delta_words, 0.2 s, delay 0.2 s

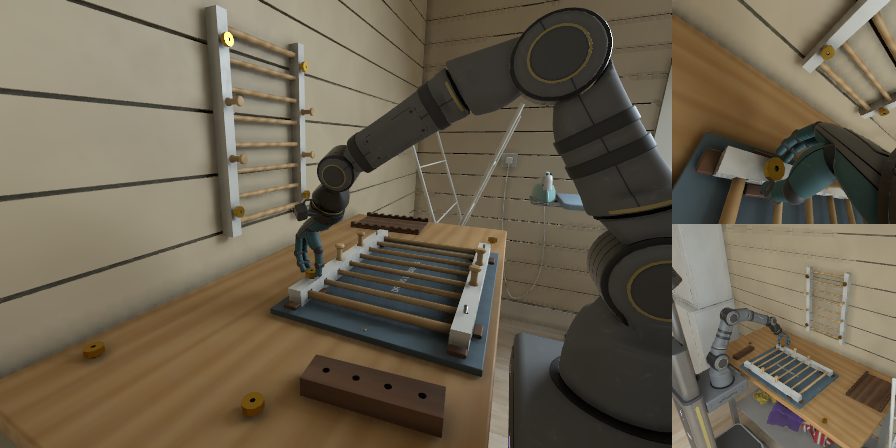R -47 245 612, 8 99 -11, -56 14 81, 36, tips 13 15 105, 20 63 105, 5 64 105. Base. Camera 309, 0 24 97, 100 0 0

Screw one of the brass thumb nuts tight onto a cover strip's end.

R left 2 up 2 ccw 47 open 1t499500500i500499500m500500500 B500500500
